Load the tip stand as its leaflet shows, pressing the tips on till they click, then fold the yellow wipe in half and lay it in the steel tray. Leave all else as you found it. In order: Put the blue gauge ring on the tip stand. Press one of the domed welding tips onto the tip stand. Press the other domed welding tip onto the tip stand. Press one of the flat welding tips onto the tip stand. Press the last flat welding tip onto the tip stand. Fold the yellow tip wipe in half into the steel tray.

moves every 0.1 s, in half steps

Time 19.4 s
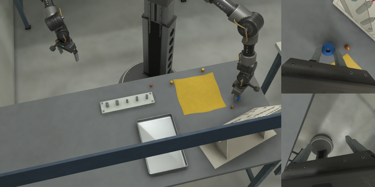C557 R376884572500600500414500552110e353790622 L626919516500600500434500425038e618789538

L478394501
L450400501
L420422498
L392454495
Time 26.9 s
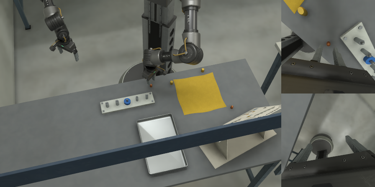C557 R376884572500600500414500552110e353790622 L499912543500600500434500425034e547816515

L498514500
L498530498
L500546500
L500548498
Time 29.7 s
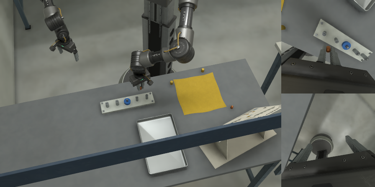C557 R376884572500600500414500552110e353790622 L481900520501600501413501451014e535802509

L459522447
L481528473498502502500
L496528494
L500522498
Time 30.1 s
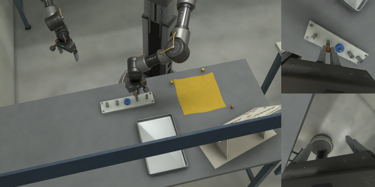C557 R376884572500600500414500552110e353790622 L477905515500600500412500452014e529803511

L502518500
L502516500
L500510502
hold
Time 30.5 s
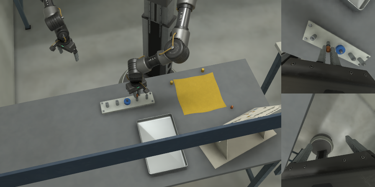C557 R376884572500600500414500552110e353790622 L477908515500600500412500452014e529805512

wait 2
L500500500
L500504500
L498508502
L500514502
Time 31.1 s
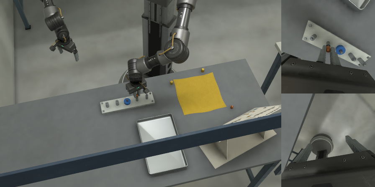C557 R376884572500600500414500552110e353790622 L477908515500600500412500452014e529806512

L500516502
L500518500
L500518502
L500518502
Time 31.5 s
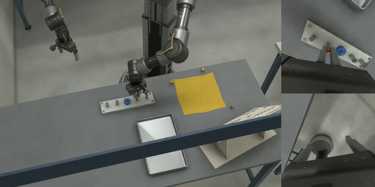C557 R376884573500600500414500552110e353790622 L477910515500600500412500452014e528807513

L500518502
hold
L500512502
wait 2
L500504502
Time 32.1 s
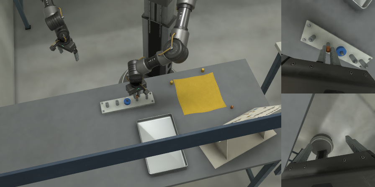C557 R376884573500600500414500552110e353790622 L477911515500600500412500452014e528808513

L500498502
L500496502
hold
hold
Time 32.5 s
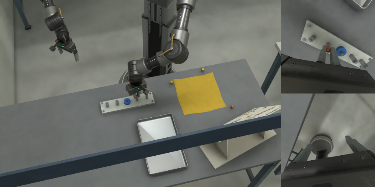C557 R376884572500600500414500552110e353790622 L477911515500600500412500452014e528808513

L500498502500500500518
L500500502
hold
L500500500
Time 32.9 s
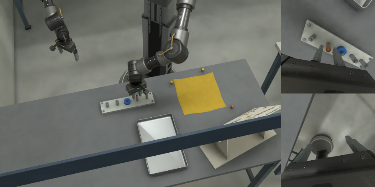C557 R376884572500600500414500552110e353790622 L477911515500600500412500452032e528808513

hold
hold
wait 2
L502476500
L508452500
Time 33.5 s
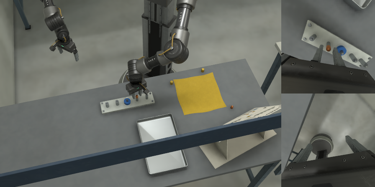C557 R376884572500600500414500552110e353790622 L477908515500600500412500452032e529807512

L536440495
L572450494500498500500
L600470491500496500500
L612490489502494500500
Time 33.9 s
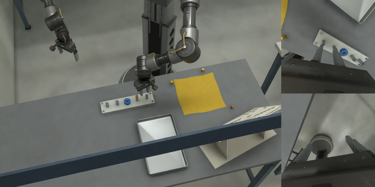C557 R376884572500600500414500552110e353790622 L492900514500600499413499451032e542801508

L618504489502492500500e606484497
L618506489500492500500
L616504491500492498500
L616504491500492498500
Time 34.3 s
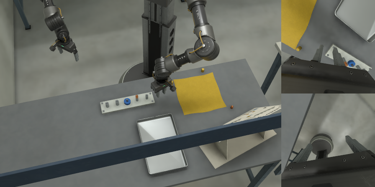C557 R376884572500600500414500552110e353790622 L512900512500600500416500446032e564798508

L616504489500492500500
L618504489500492500500
L618504489502492500500
L616504491502492500500
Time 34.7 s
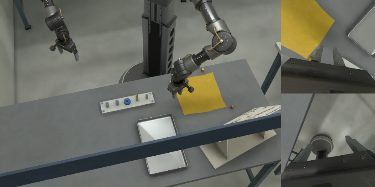C557 R376884572500600500414500552110e353790622 L535901510500600500419500442032e584794514

L616502489500492500500
L616502489500494500500
L618502489500494500500e575468540
L618504489500492500500e567468540
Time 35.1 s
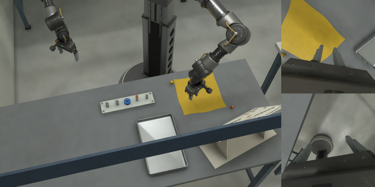C557 R376884572500600500414500552110e353790622 L561902507500600500422500438032e601789521

L616504489498492500500e559472540
L616504489500492500500
L616504489500492500500
L616502489500492500500
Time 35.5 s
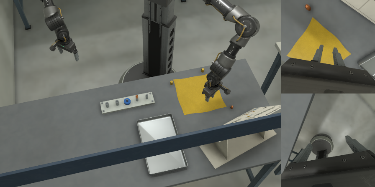C557 R376884572500600500414500552110e353790622 L585903505500600500426500433032e611784529

L616502489500494500500
L614504489500494500500
L610510489
L602518491
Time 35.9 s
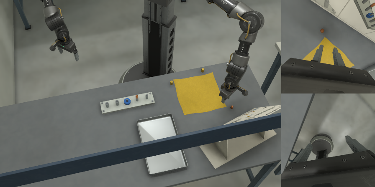C557 R376884572500600500414500552110e353790622 L607904502500600501428500431032e617782534

L584528492
L558536494
L530534497
L512528498
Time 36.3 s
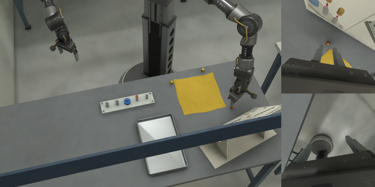C557 R376884572500600500414500552110e353790622 L618911501500600501428500431032e615787534

L504516500
hold
hold
hold
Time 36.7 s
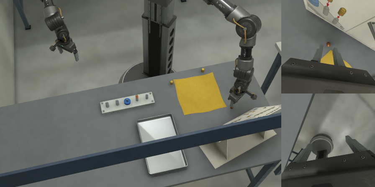C557 R376884572500600500414500552110e353790622 L618912501500600500428500431032e614788534

L498514502
L496530502
L496546502
L498548502
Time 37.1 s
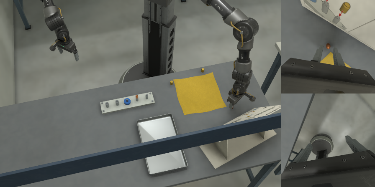C557 R376884572500600500414500552110e353790622 L617919502500600501428500431032e612793533

L500540502e476534491
L500526500
L500512500
hold
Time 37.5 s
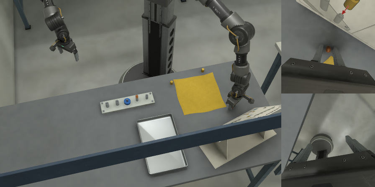C557 R376884572500600500414500552110e353790622 L617924502500600501428500431032e608798531

hold
hold
L500498500500500500468
hold
hold
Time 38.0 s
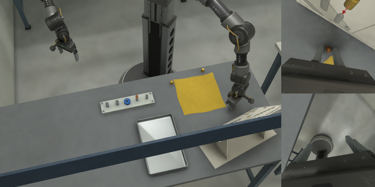C557 R376884572500600500414500552110e353790622 L617923502500600500428500431024e608798531

L500500500
hold
hold
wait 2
L500476500
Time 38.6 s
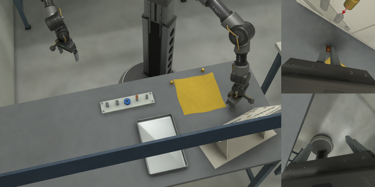C557 R376884572500600500414500552110e353790622 L617923502500600500428500431015e608798531

L498446500
L494414500498502500500
L482398503500506500500
L456402509500508500500
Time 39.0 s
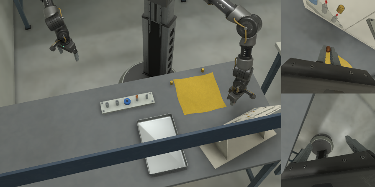C557 R376884572500600500414500552110e353790622 L616909502500600499427500432015e616785534

L426420510502508500500
L402452513502508500500
L388478513502510500500
L380496515502510502500
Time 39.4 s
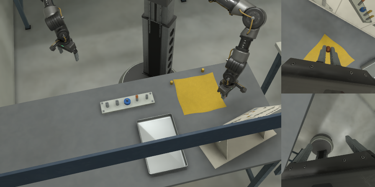C557 R376884572500600500414500552110e353790622 L602898504500600500423500436015e619779536

L382502515500508502500
L382504515500508500500e457522459
L381502517500508500500e447524453
L380502515502508500500
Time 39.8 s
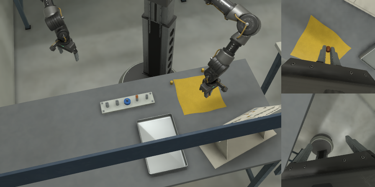C557 R376884572500600500414500552110e353790622 L578898507500600500420500441015e611783529

L382502515502508500500
L380502515500510500500
L381502517500510500500
L383502517500508500500
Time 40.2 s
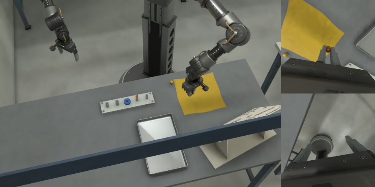C557 R376884572500600500414500552110e353790622 L552899510500600500416500446015e598789520

L381502517500508500500
L382502515500508500500e401528459
L382502515500508500500e395522461
L382502515500506500500
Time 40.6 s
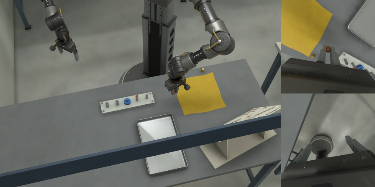C557 R376884572500600500414500552110e353790622 L529899513500600500413500451015e579794512

L381502517
L382502515
L386502515
L394506515
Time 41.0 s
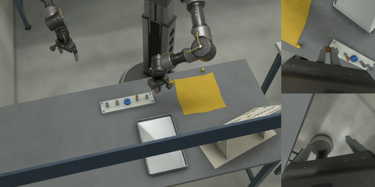C557 R376884572500600500414500552110e353790622 L505900517500600500412500452015e557799508

L408510513
L440520508
L472526503
L494526502
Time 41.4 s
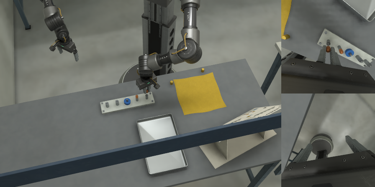C557 R376884572500600500414500552110e353790622 L492902518501600500412501452015e544804509

L500522500e494506504
L502518500
L500514500
hold
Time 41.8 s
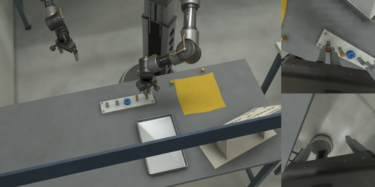C557 R376884572500600500414500552110e353790622 L492907519500600500412500452015e543805510

hold
hold
hold
L500502498
